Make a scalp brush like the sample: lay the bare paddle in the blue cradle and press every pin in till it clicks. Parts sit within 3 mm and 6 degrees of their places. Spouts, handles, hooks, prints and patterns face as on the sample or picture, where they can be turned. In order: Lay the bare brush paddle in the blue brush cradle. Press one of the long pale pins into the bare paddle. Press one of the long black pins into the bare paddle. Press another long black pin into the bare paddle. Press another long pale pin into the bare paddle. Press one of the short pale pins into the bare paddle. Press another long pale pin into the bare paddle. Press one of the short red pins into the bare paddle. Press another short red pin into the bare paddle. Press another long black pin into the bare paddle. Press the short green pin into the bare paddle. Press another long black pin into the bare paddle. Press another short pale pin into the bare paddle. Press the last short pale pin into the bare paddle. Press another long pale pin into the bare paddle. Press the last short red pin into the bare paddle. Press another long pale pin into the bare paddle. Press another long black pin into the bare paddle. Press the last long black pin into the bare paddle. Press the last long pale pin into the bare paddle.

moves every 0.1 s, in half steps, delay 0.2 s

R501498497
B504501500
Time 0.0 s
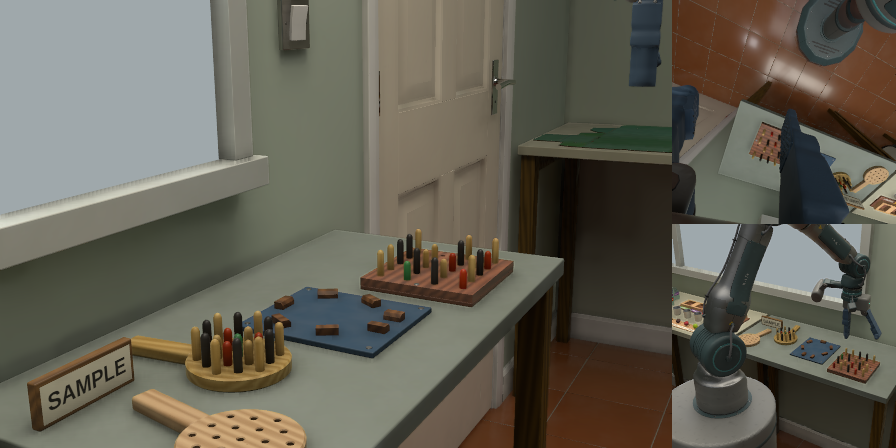C514 R601522521500600500462500408090e646404456

B515505500
B530510500
B545514500
B554517500
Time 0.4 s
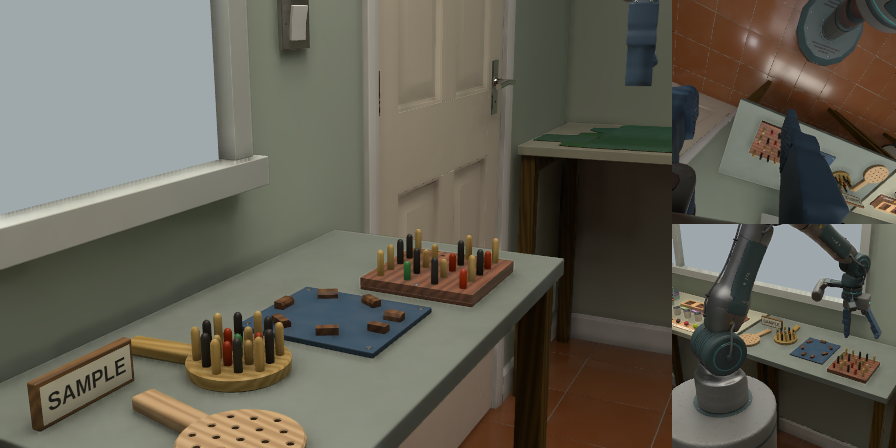C514 R597522521500600500462500408090e640404457

R497498499 B559518500
B557518500
B552516501
B541513501
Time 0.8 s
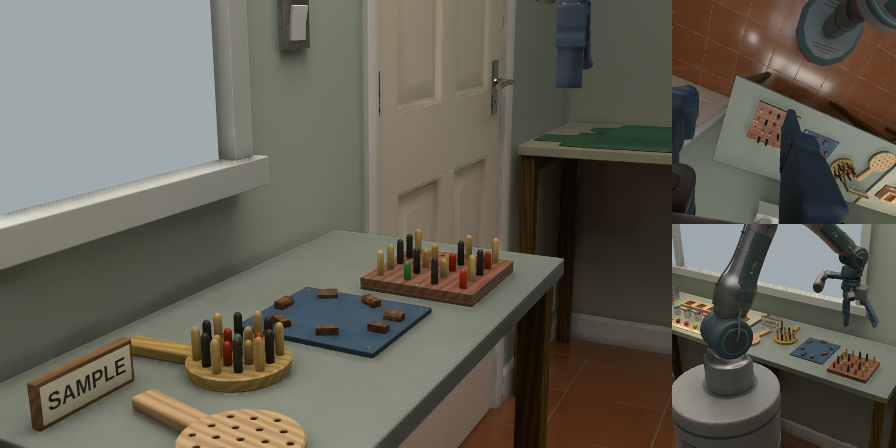C514 R572523523500600500462500408090e616404459

B527509500
B512504500
hold
hold
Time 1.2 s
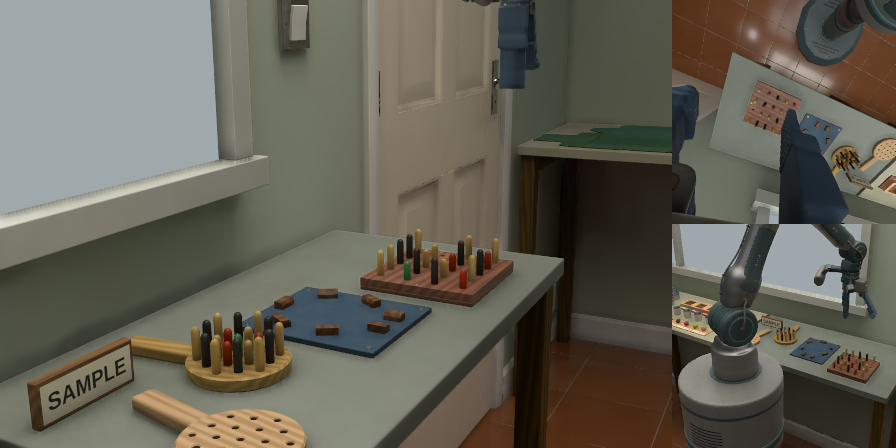C514 R559522524500600500462500408090e604404459

hold
hold
hold
hold
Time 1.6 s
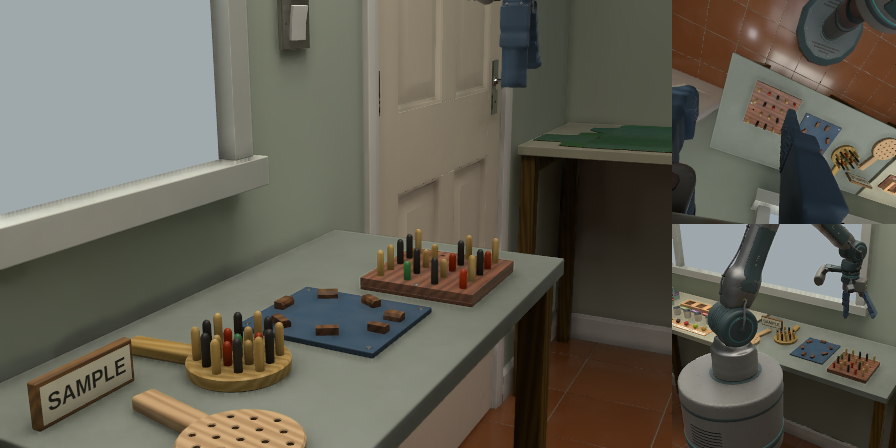C514 R560522524500600500462500408090e604404460

hold
E503503
E521521
E551552
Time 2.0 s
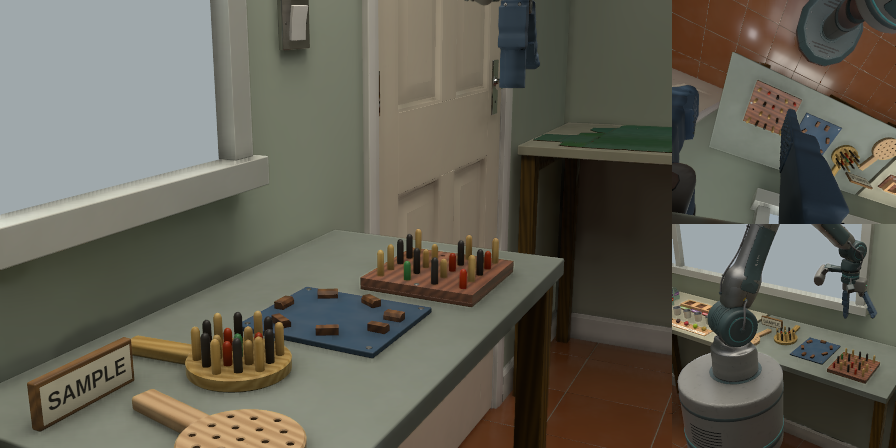C514 R560522524500600500462500408090e604404460

E584584
E604605
E603603
E579580
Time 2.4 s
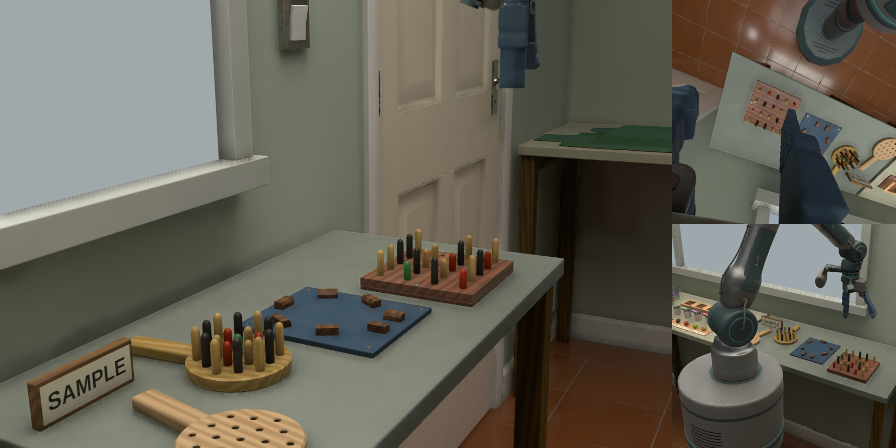C514 R560522524500600500462500408090e604404460

hold
hold
hold
hold
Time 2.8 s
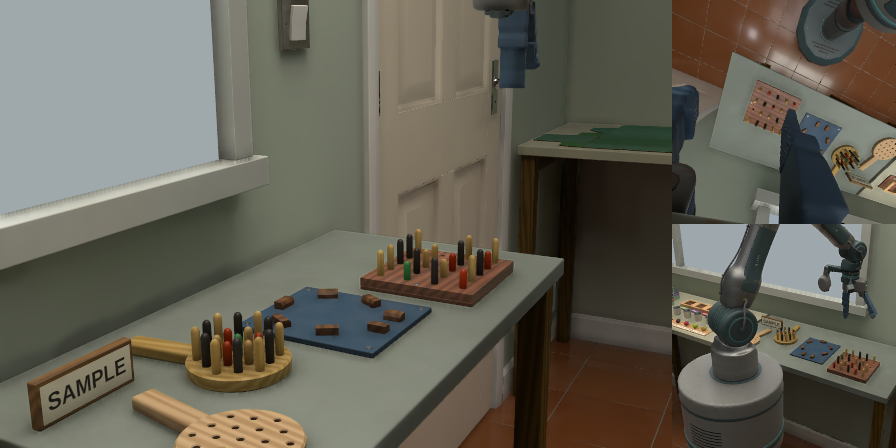C514 R560522524500600500462500408090e604404460

hold
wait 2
R488504487500490500460
R475510476500480500460
R460516462500468500460
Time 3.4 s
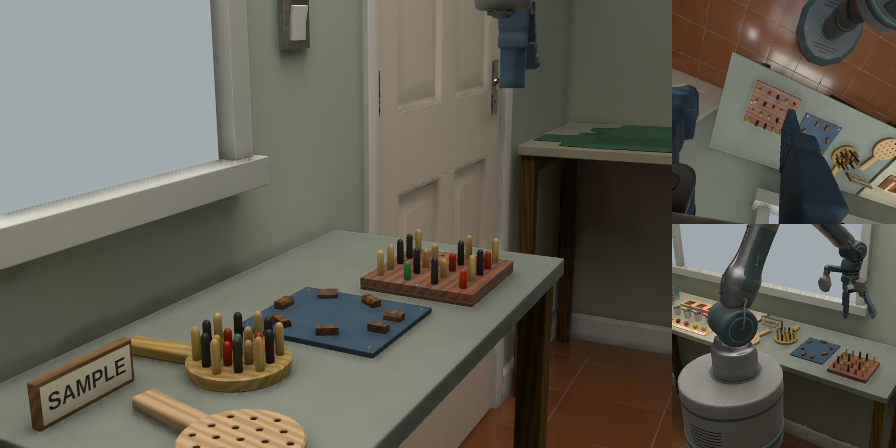C514 R559523524500600500464500407090e604404460

R454518456500462500500
R450520452501458502468
R448520453500458502500
R448520454500458502500
